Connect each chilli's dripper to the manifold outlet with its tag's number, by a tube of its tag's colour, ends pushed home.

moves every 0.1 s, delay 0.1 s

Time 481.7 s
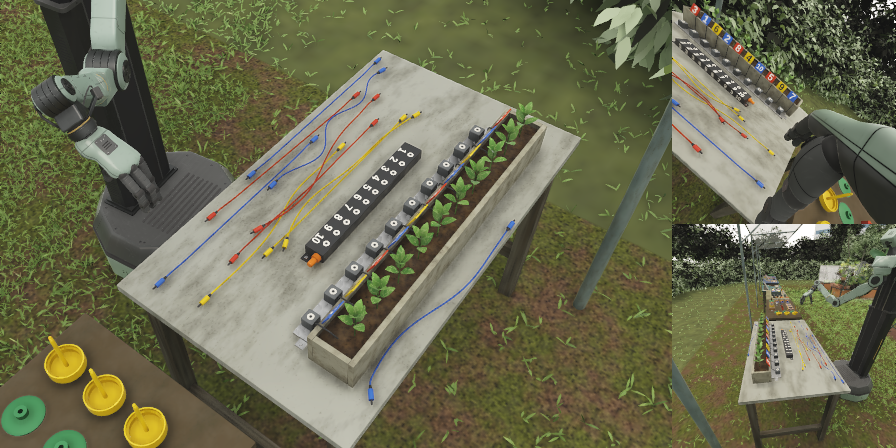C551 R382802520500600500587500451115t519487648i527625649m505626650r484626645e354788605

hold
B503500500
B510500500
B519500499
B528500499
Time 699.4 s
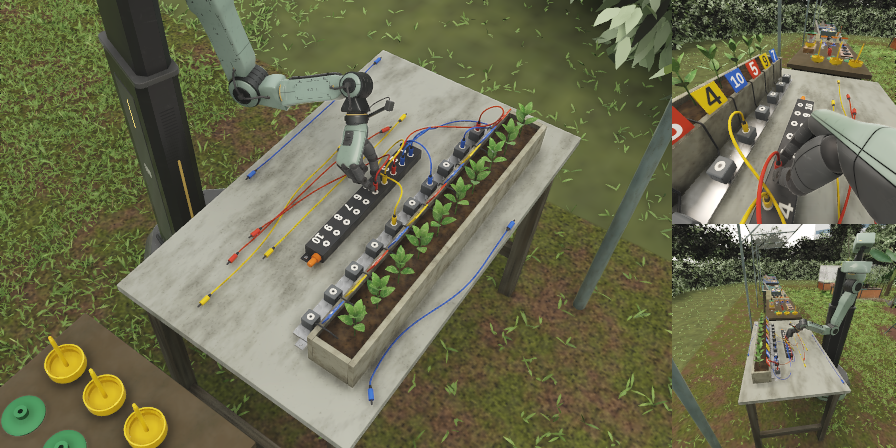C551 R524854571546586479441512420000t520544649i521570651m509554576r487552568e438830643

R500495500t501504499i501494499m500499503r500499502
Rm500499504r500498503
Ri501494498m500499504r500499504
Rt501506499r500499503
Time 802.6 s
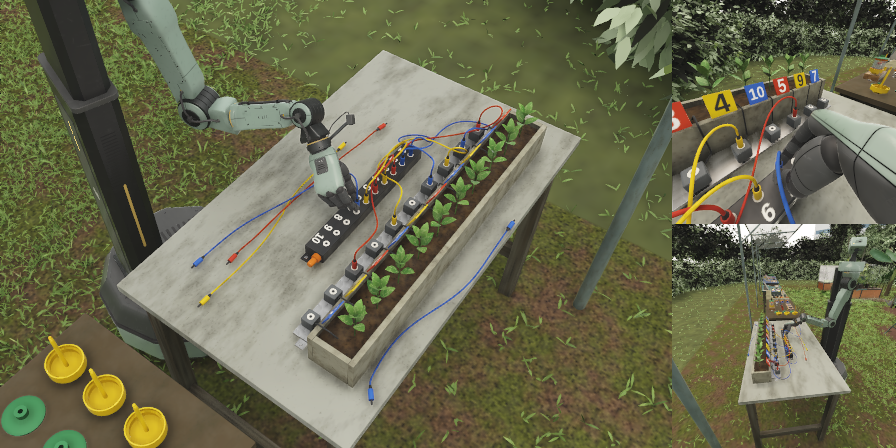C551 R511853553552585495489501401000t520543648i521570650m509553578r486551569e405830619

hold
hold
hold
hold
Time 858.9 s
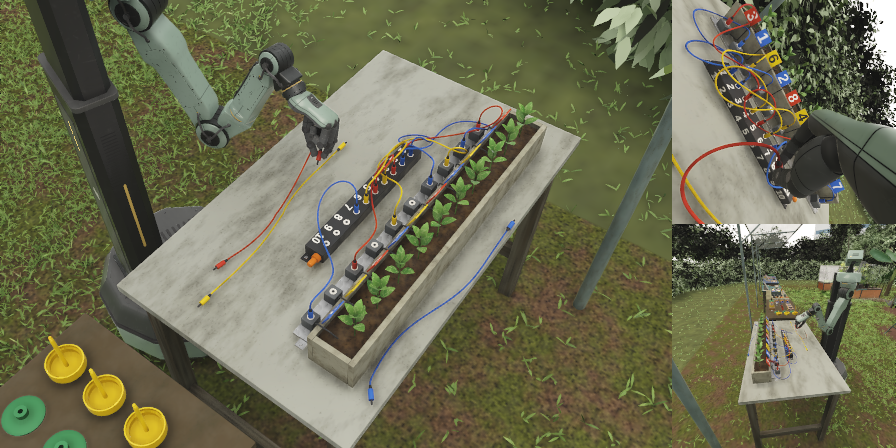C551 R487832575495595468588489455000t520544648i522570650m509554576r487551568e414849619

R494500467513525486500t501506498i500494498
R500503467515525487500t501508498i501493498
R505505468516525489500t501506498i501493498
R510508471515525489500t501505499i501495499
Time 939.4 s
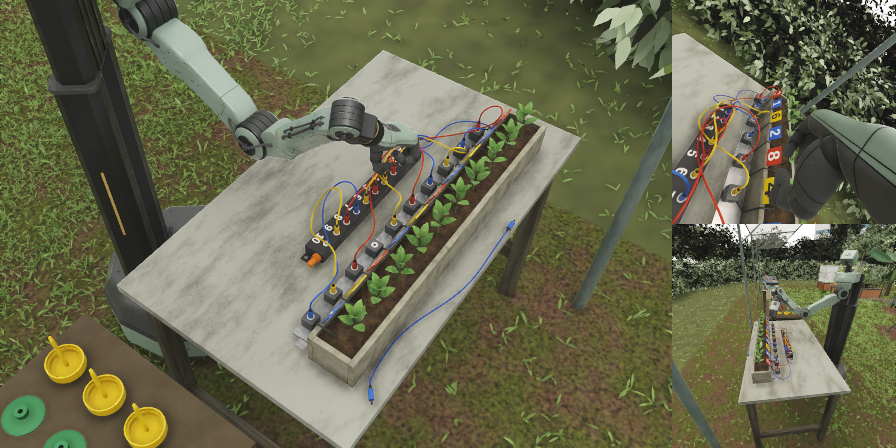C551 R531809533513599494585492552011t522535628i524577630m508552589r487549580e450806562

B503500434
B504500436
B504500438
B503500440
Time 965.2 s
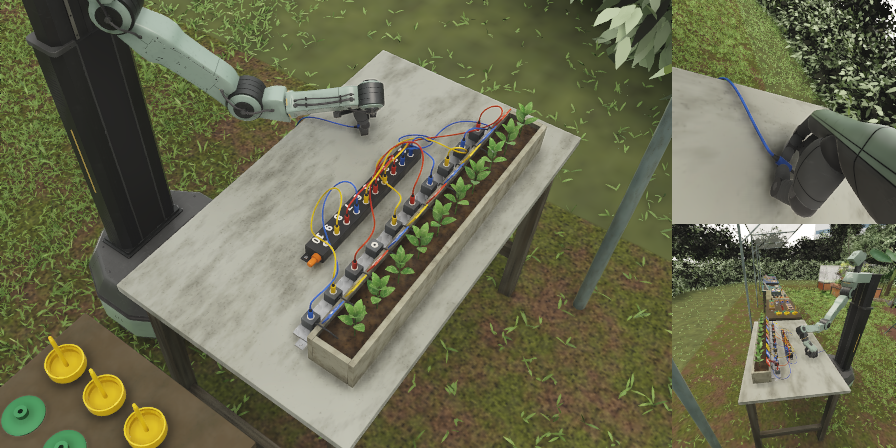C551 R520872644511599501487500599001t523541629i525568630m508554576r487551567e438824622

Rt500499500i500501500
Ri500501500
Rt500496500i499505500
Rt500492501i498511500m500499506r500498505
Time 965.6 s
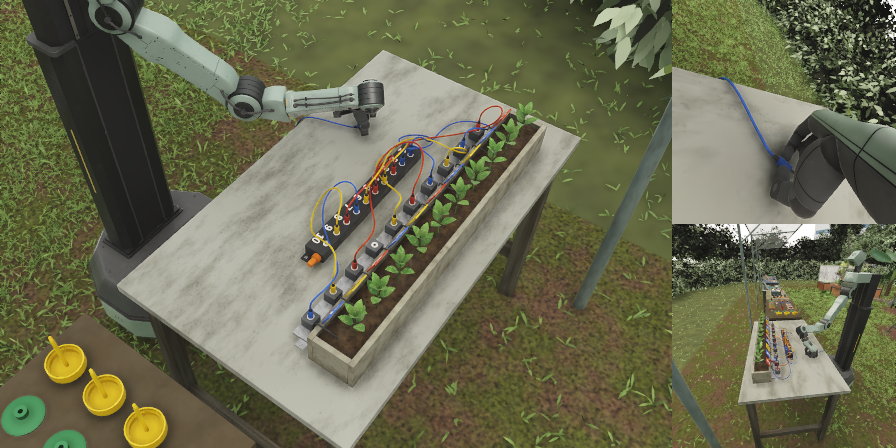C551 R520872644511599501487500599003t523539629i525570630m508554576r487551567e438824622

Rt499491501i498511500m500498509r500497508
Rt499493500i498510501m500498509r500498509
R500497500m500500507r500499507
R500491500t499501500m500501505r500500505
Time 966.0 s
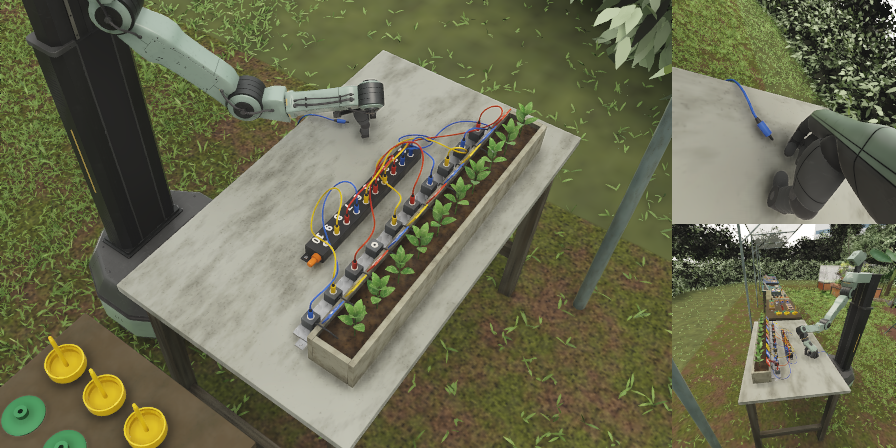C551 R520872644511599501487500599017t522530629i523582630m508552586r487548577e438824622

R500484500t500505499i501496499m500501502r500500502
R500479500t501509497i502491497m500500497r500501497
R500482500t500502500i500498500m500500501r500500501
R500490500t500498501i500501501
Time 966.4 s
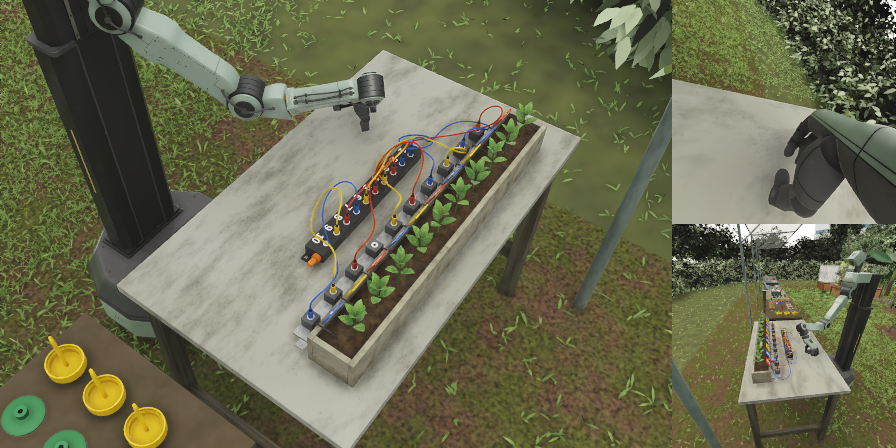C551 R520864644511599501487500599008t523537627i524576629m508552587r487549577e439823621

Rt500501500i500499500m500500501r500500501
Rt500499500i500499500m500500501r500500501
Rt500501500i500498500
Rt500499501i500501501
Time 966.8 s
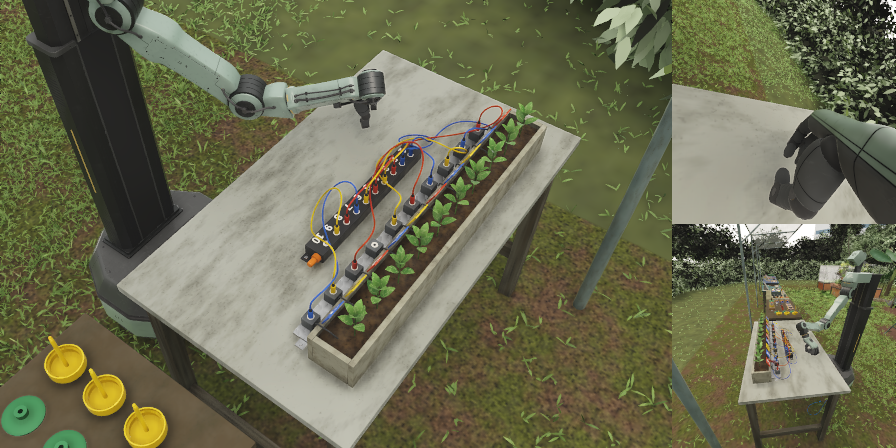C551 R520864644511599501487500599010t522535628i524577630m508552589r487548580e439823621

hold
hold
hold
hold
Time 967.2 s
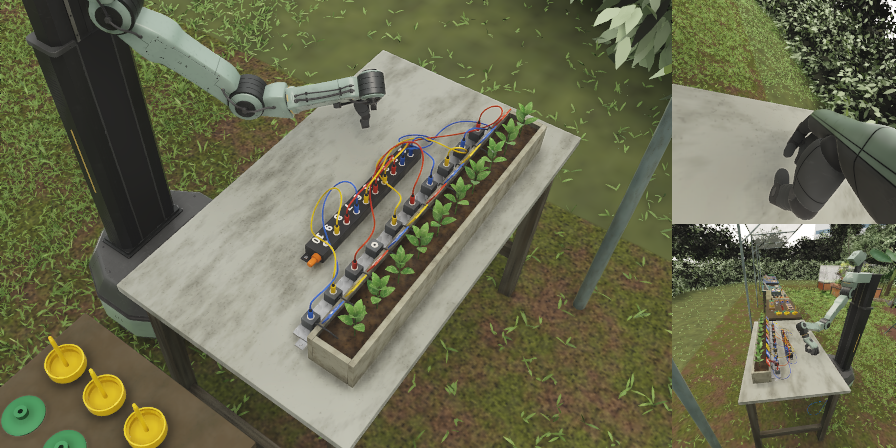C551 R520864644511599501487500599010t522535629i524578630m508552589r487548580e439823621

hold
hold
hold
hold
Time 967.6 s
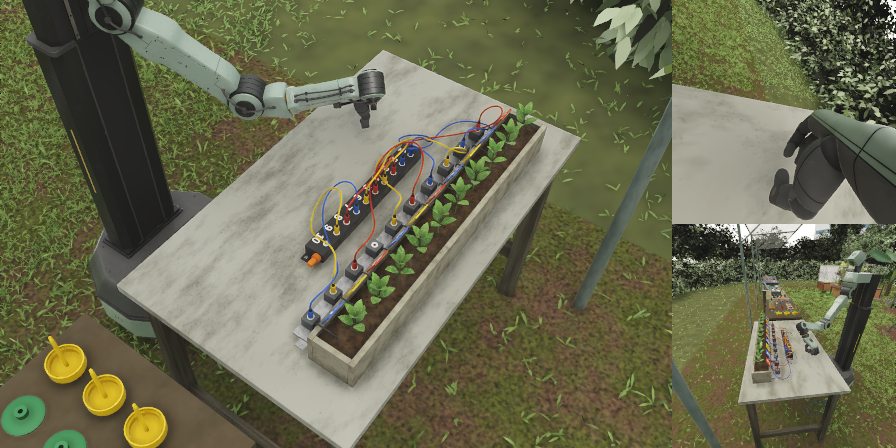C551 R520864644511599501487500599010t522535629i524578630m508552589r487548580e439823621

hold
R491491506
R482482513500501500500
R476481517500506500500
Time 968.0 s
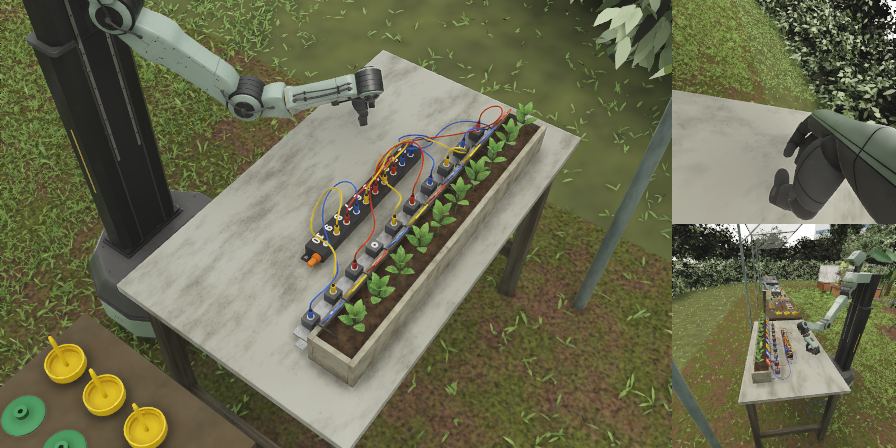C551 R516860647511599501487500599010t522535629i524578630m508552589r487548580e436826623

R474484518500512501500
R473488518500516501500
R474491519500518500500
R474494519501518500500
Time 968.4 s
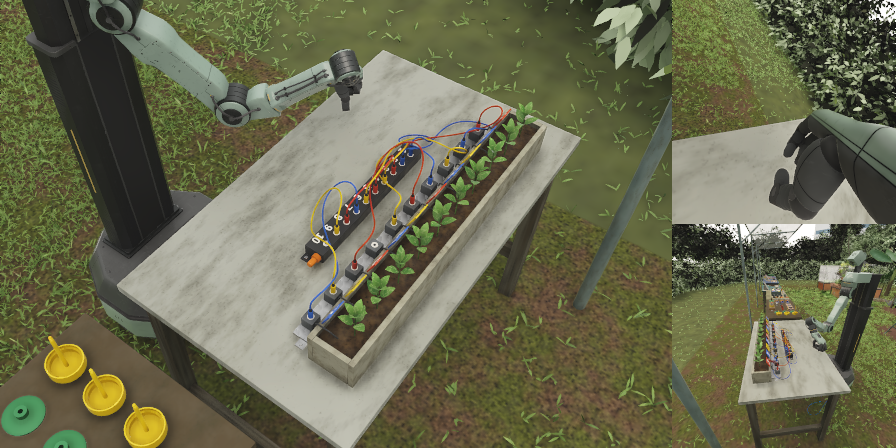C551 R503853656511599498514500599010t522535629i524578630m508552589r487548580e424837627

R473496519501518501500
R473497519500519501500
R474498519500519500500
R474498519500518500500
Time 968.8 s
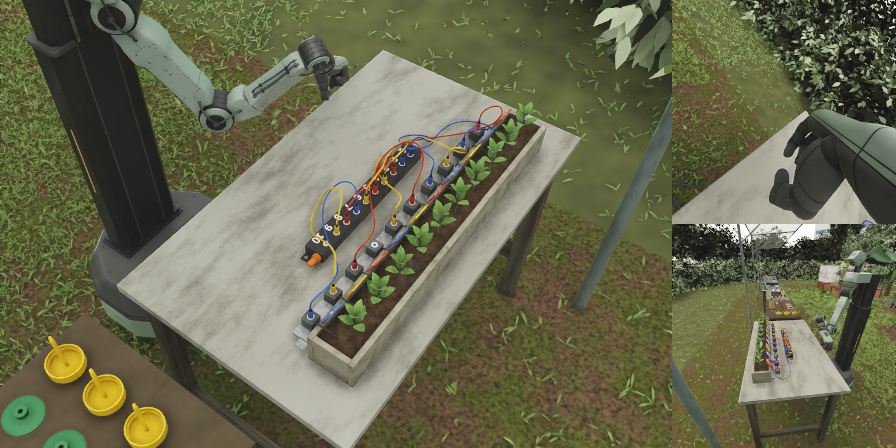C551 R491852665510599495542500591010t522535629i524578630m508552589r487548580e410845631

R473498519500518501500
R472498520500515501500
R472499520500510500500
R474499518500505500500
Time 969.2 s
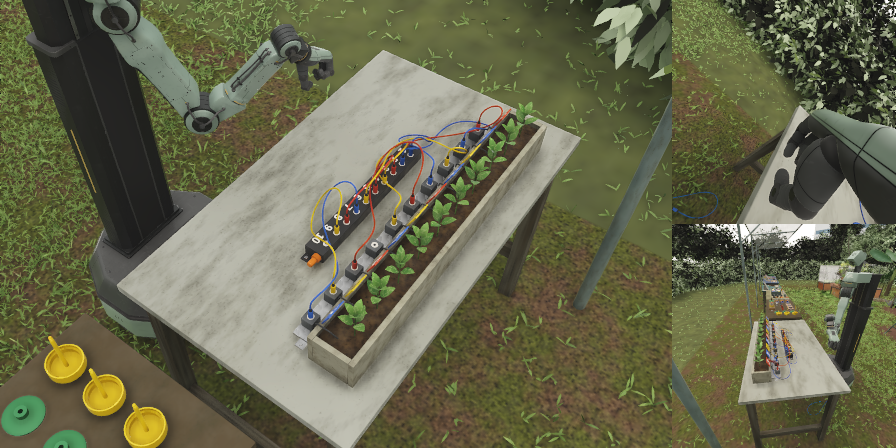C551 R479851673509599493559500581011t522535629i524578630m508552589r487548580e398851636

R479499515
R488499509
R496500503
hold
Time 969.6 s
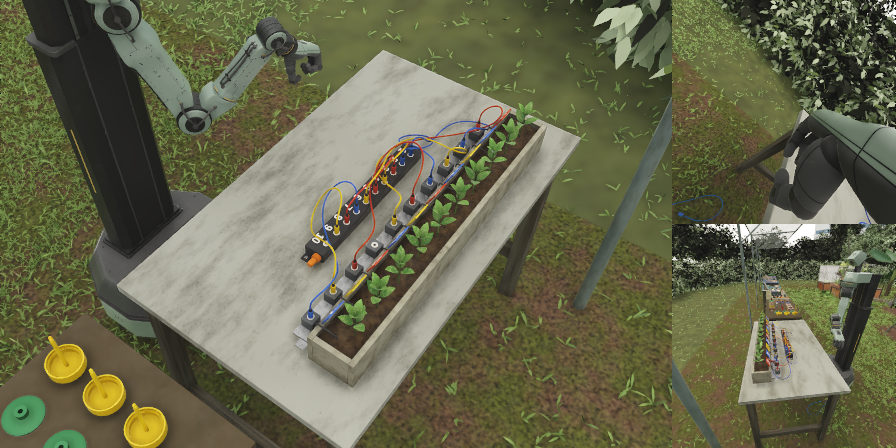C551 R474851677509599493559500581011t522535629i524578630m508552589r487548580e394852637

hold
R492501509
R483504520
R476509527501500501500
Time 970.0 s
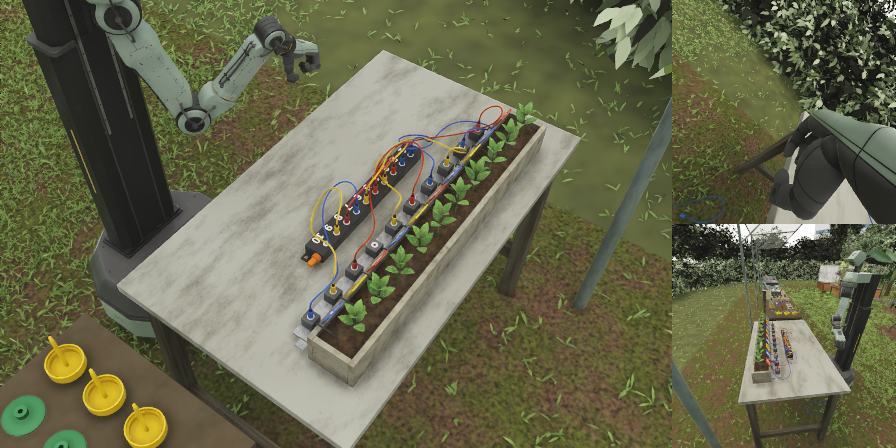C551 R471852681508599494559500581011t522535629i524578630m508552589r487548580e392853638

R473514529501499502500
R475523526502498502500
R479533521503498503500
R485541512503498504500
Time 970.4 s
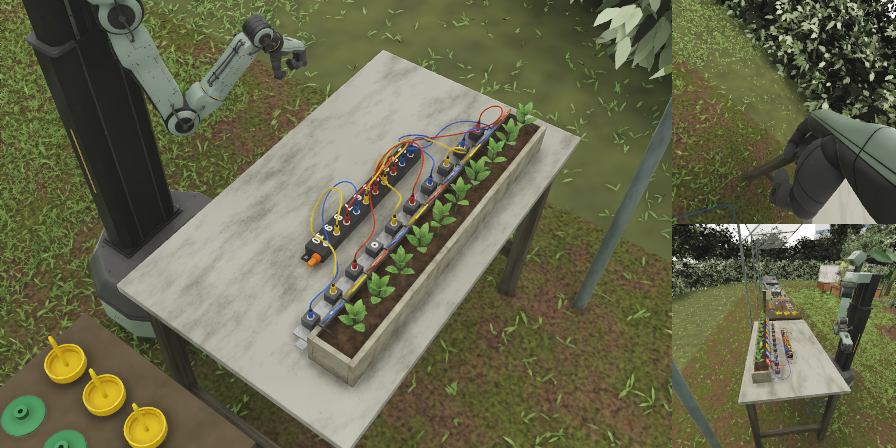C551 R459864693504600496557501582011t522535629i524578630m508552589r487548580e381855637

R491545505503498503500
R495547499503498503500
R497547497503498503500
R498547496502499503500
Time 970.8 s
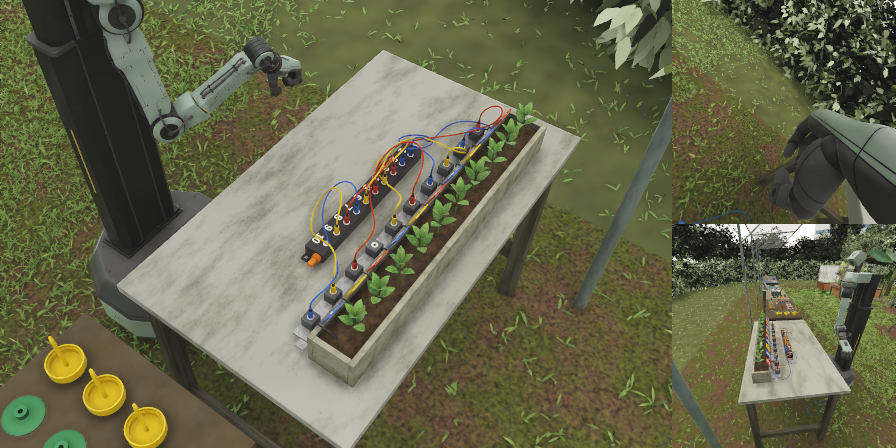C551 R456885694499600500555500584011t522535629i524578630m508552589r487548580e372857633

R499547496502499503500
R499546496503498503500
R498545497503498502500
R498541497
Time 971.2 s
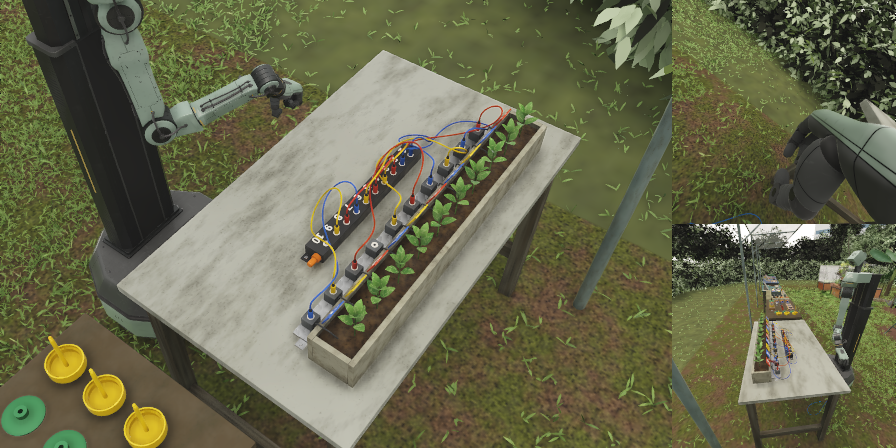C551 R456903692495600503553500585011t522535629i524578630m508552589r487548580e368857631

R498535497501500501500
R499528498
R499522498
R499512499
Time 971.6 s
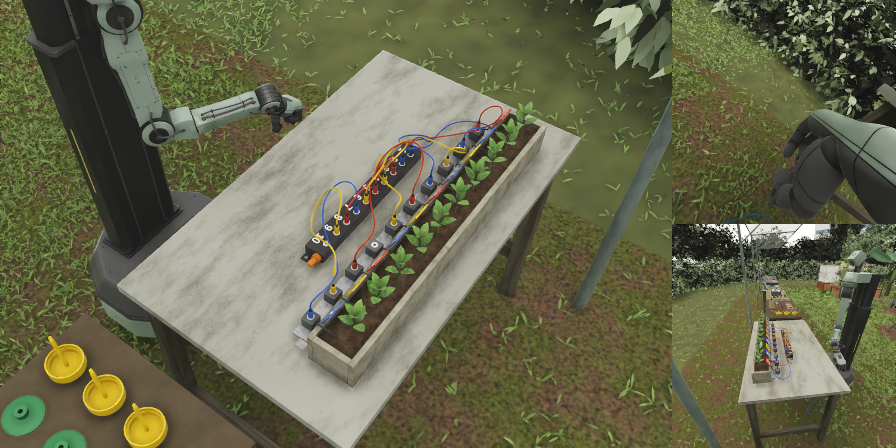C551 R455916691493600504552500585011t522535629i524578630m508552589r487548580e367857630

R500504499500500499500
R500500500
hold
hold
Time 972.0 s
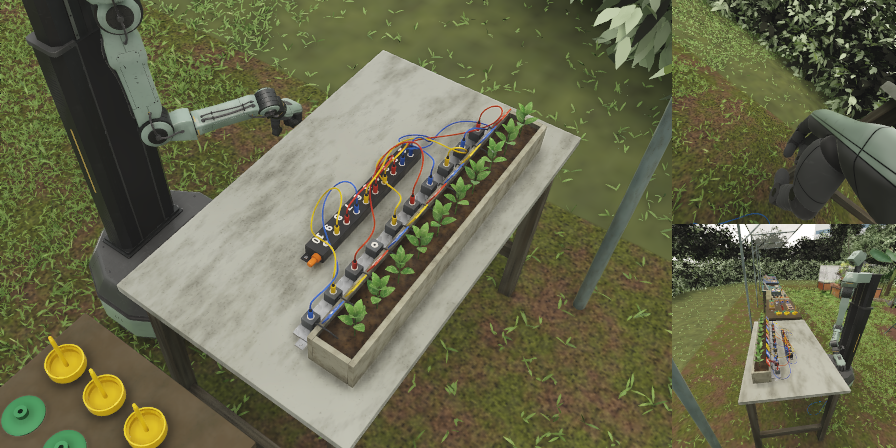C551 R455917691494600504552500585011t522535629i524578630m508552589r487548580e366857630

hold
R500500500
R500503500e500503500
R500506500e500507500
R500509500e500510500
R500512500e500513500
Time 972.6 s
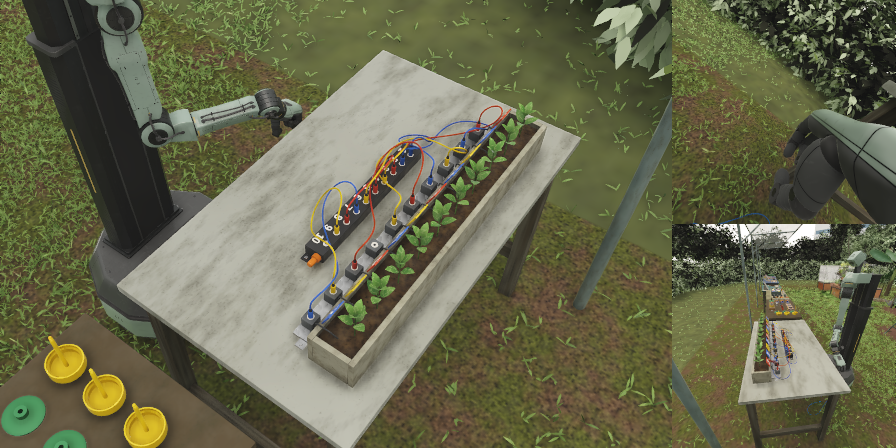C551 R455920691494600504552500585011t522535629i524578630m508552589r487548580e366860630

R500516500e500516500
R500518500e500519500
R500521500e501520500
R500524500e501520500
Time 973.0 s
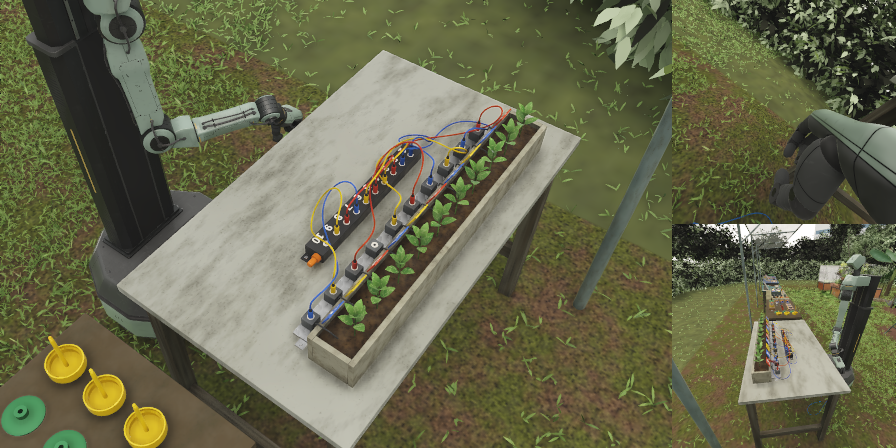C551 R455927691494600504552500585011t522535629i524578630m508552589r487548580e366868630

R500525500e501520500
R500523500e500520500
R500519499e500520500
R500518499e500520500
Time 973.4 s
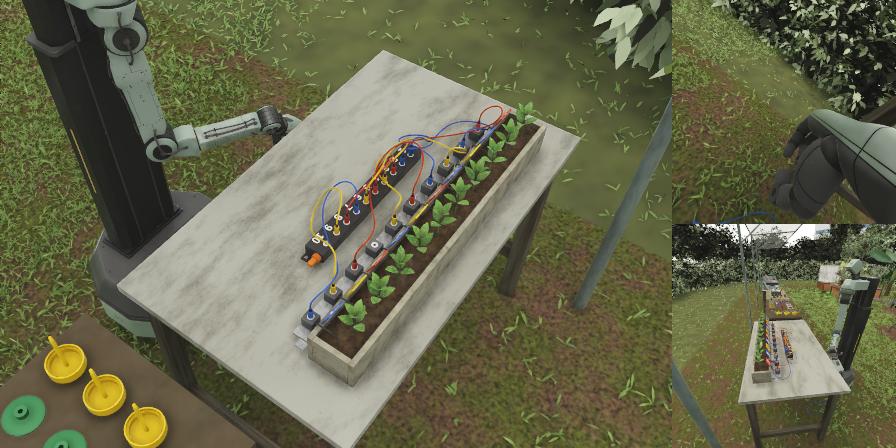C551 R455939691494600504552500585011t522535629i524578630m508552589r487548580e367877630

R500519500e500520500
R500520500e500520500
R500521500e500520500
R500519500e500520500
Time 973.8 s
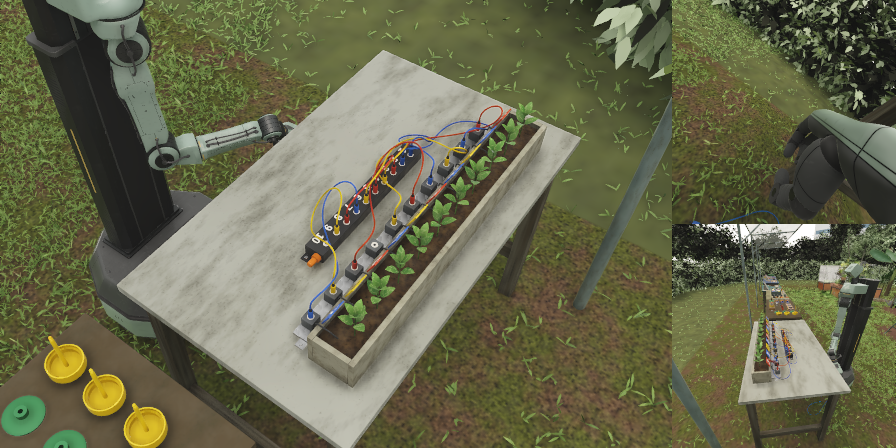C551 R455947691494600504552500585011t522535629i524578630m508552589r487548580e367886630

R500520500e500520500
R500520500e500520500
R500519500e500520500
R500519500e500520500
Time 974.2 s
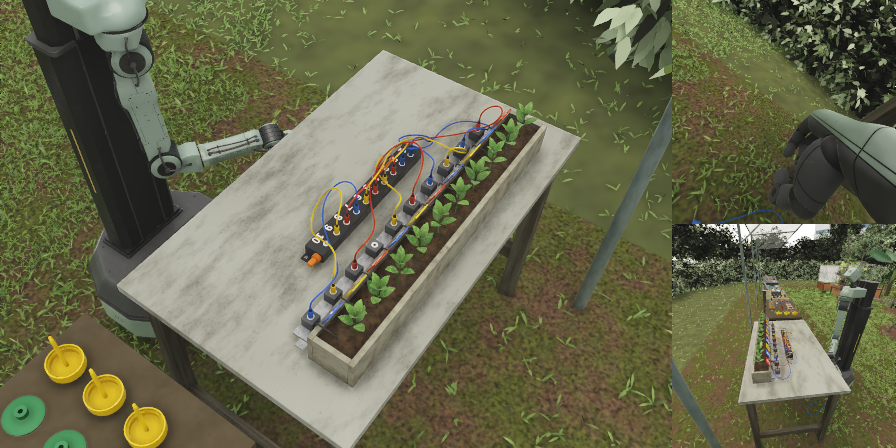C551 R455956691494600504552500585011t522535629i524578630m508552589r487548580e367895630

R499520500e500520500
R499520500e500520500
R500519500e501520500
R500519500e501520500
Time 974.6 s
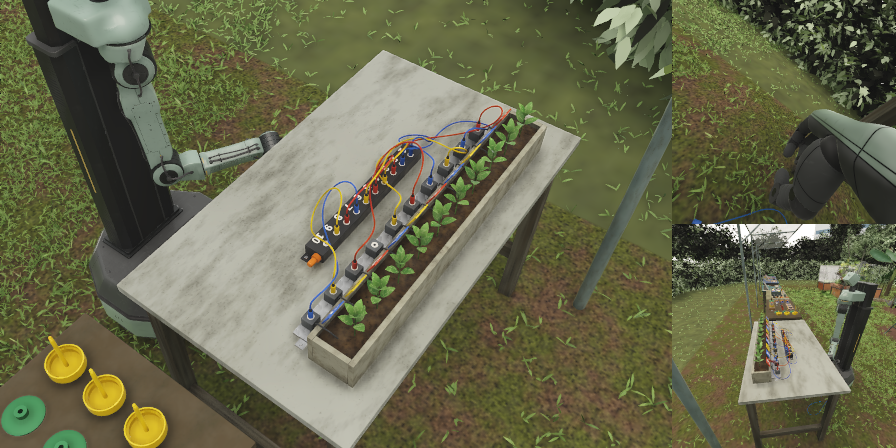C551 R455965691494600504552500585011t522535629i524578630m508552589r487548580e366903630

R500521500e501520500
R500521500e501520500
R500519500e501520500
R500518500e500520500
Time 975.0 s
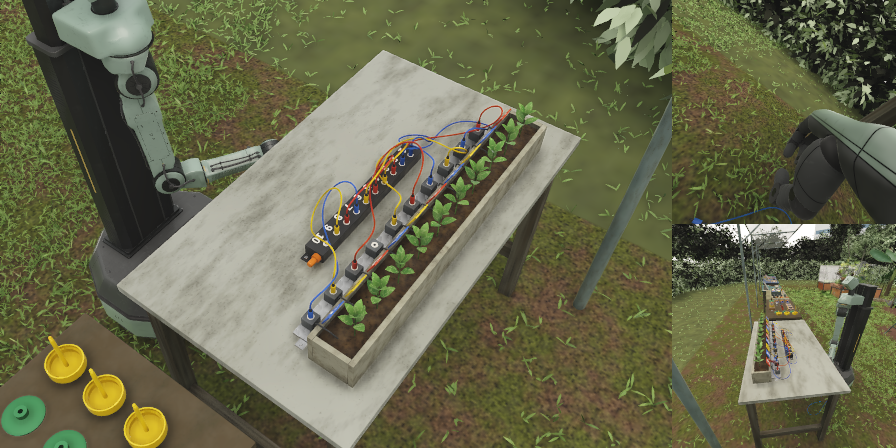C551 R455974691494600504552500585011t522535629i524578630m508552589r487548580e366912630

R500521500e500520500
R500521500e501520500
R500519500e500520500
R500519500e500520500
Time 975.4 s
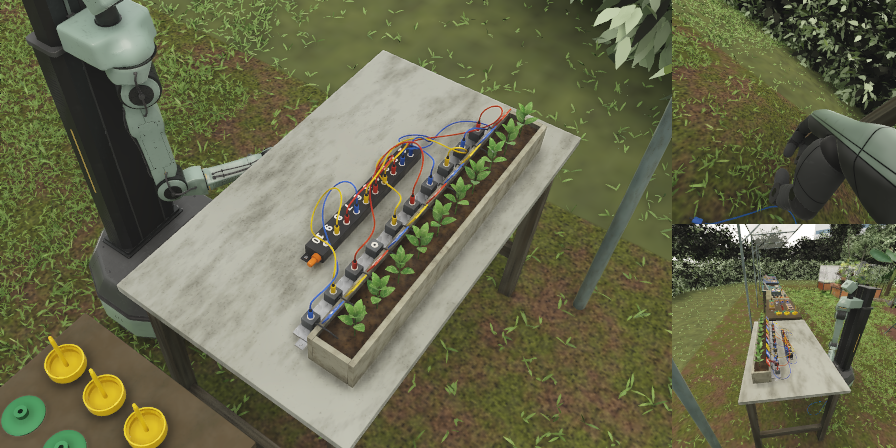C551 R455982691494600504552500585011t522535629i524578630m508552589r487548580e366921630

R500519500e500520500
R500519500e500520500
R500520500e500520500
R500520500e500520500
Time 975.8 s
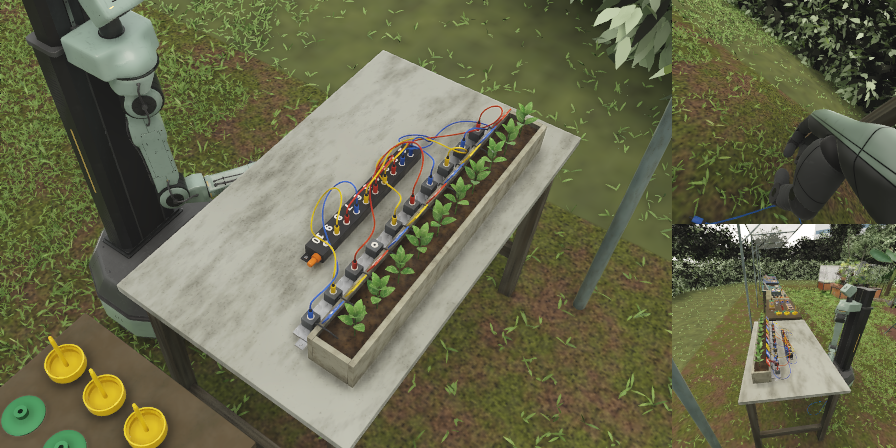C551 R455991691494600504552500585011t522535629i524578630m508552589r487548580e366930630

R500519500e500520500
R500520500e500520500
R500521500e500520500
R500520500e500520500
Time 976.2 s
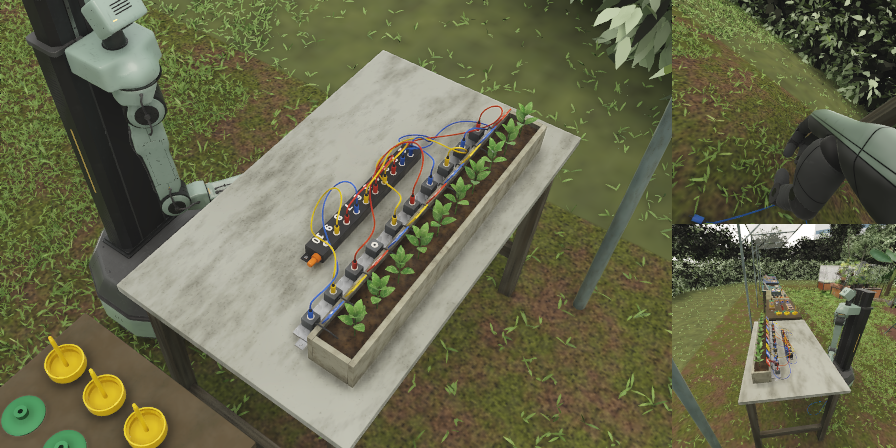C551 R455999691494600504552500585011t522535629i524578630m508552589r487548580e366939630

R500519500e500520500
R500520500e500520500
R500520500e500520500
R500518500e500520500
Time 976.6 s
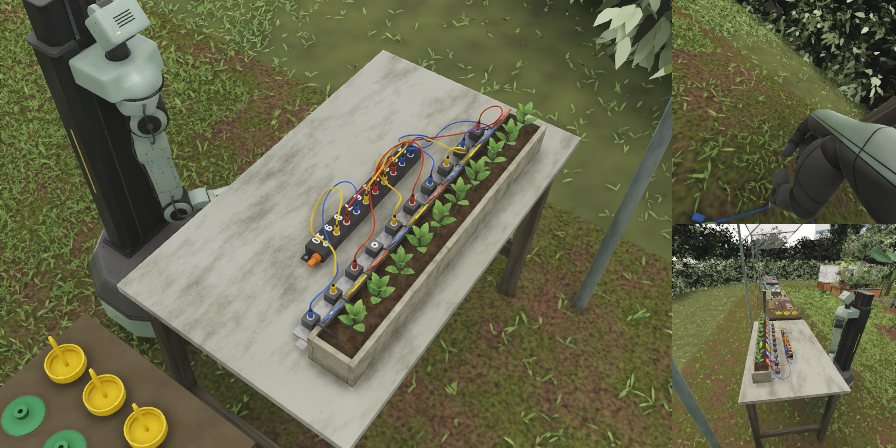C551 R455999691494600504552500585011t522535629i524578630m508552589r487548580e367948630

R500516500e500520500
R500514500e500519500
R500511500e500514500
R500507500e500508500
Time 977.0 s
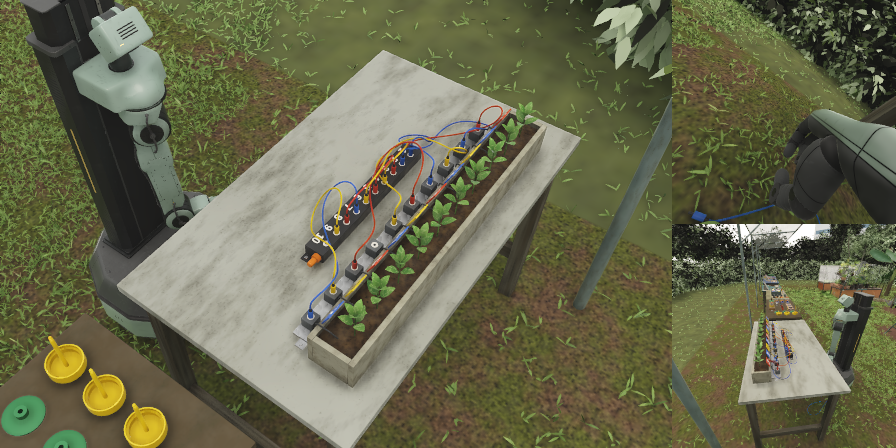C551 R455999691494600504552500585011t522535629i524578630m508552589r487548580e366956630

R500504500e500504500
hold
hold
hold
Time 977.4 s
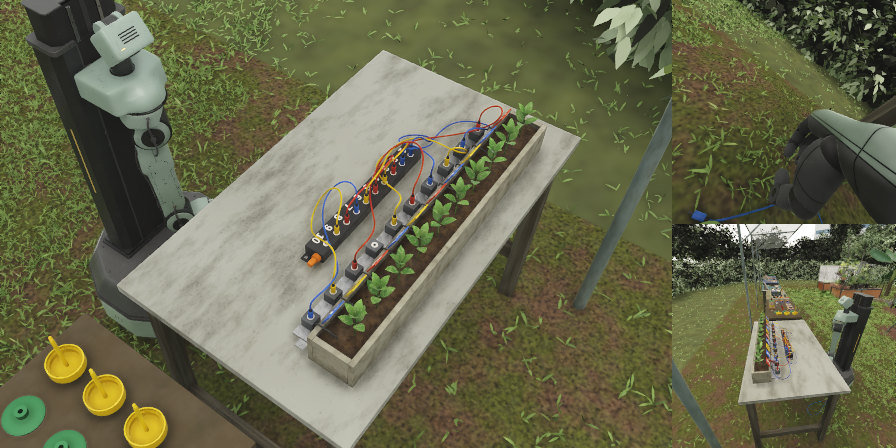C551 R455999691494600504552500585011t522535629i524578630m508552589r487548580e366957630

R500503500
R500509500e500508500
R500516500e500517500
R500521499e500521500
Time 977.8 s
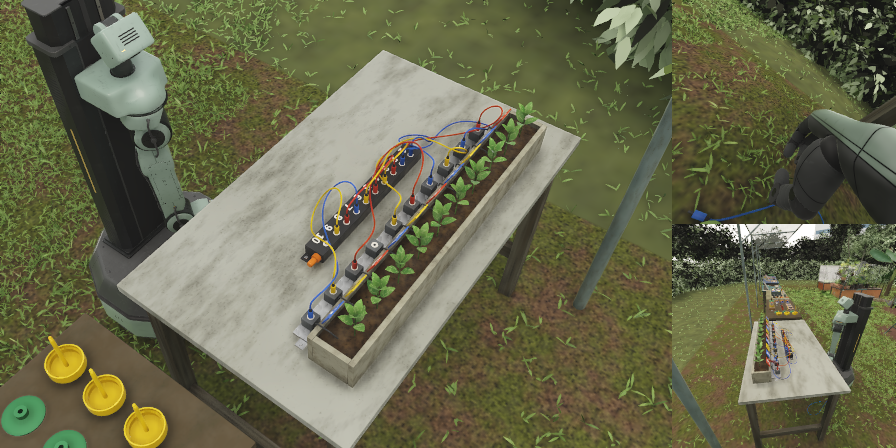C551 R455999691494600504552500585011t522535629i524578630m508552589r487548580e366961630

R500522500e500520500
R500520500e500520500
R500514500e500517500
hold
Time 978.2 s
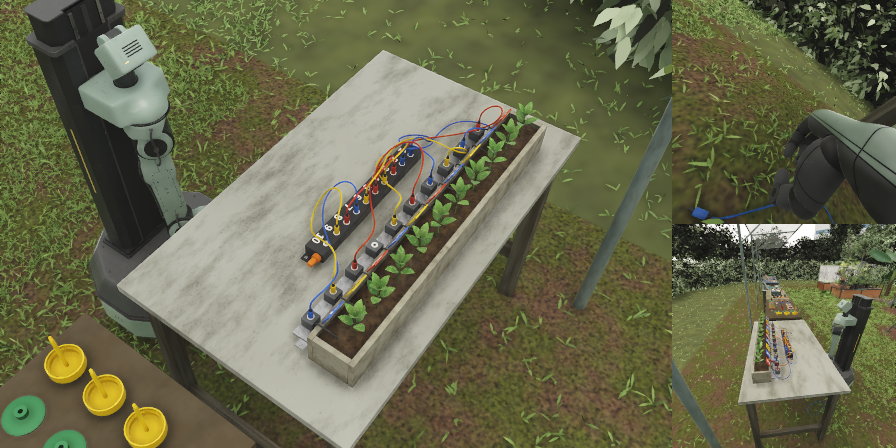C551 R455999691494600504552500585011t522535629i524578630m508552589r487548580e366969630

hold
hold
hold
hold
R502507491501500501500
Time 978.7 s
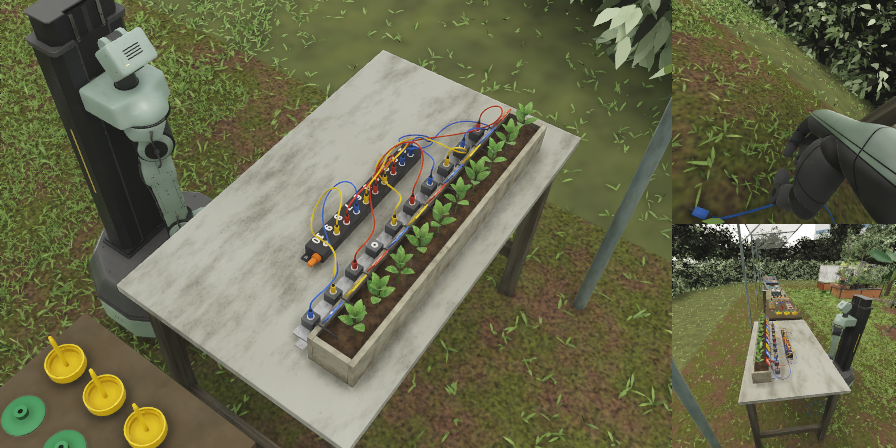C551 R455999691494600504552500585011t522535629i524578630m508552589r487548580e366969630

R505515482501500503500
R508521476502500504500
R509524472503500505500
R509527470503501505500
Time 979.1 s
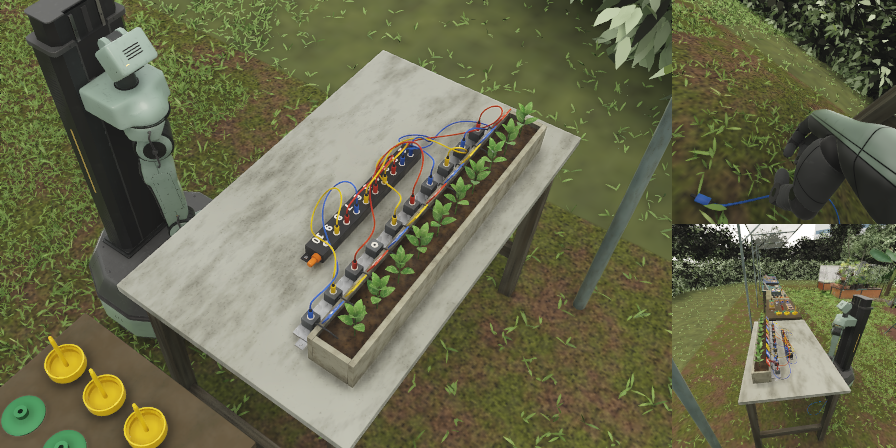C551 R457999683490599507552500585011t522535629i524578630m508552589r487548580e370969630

R509529470502501505500
R508529474502500504500
R506529479502500504500
R504527486501500503500
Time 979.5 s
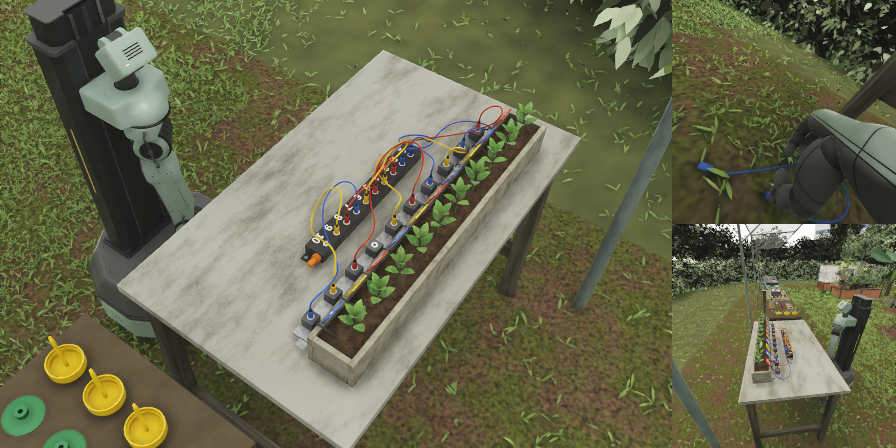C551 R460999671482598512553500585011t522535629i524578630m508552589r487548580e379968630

R503524492501500502500
R501520496
R500515499
R500508500
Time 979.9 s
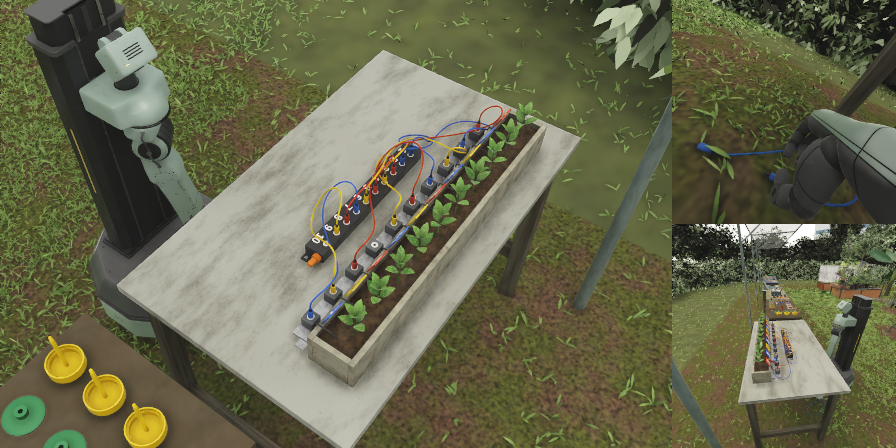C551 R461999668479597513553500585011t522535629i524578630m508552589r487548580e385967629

hold
R500500500
hold
R500501500
R500506500
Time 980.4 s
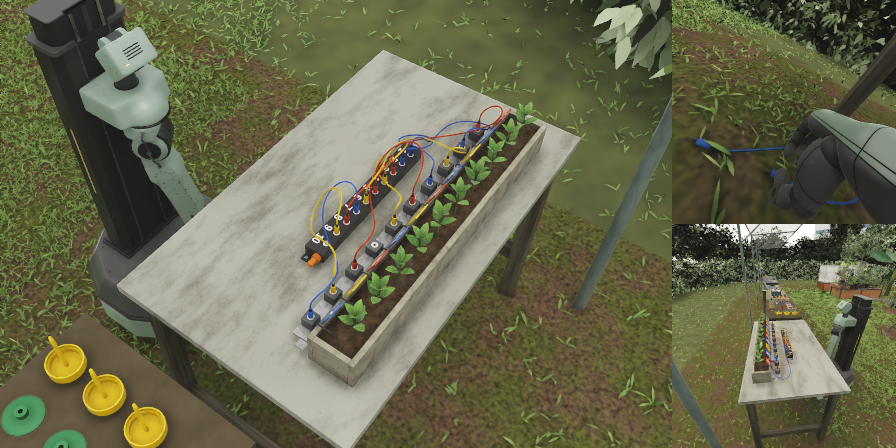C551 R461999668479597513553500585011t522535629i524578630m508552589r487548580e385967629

R501512500
R501514500
R501513499
R501514499
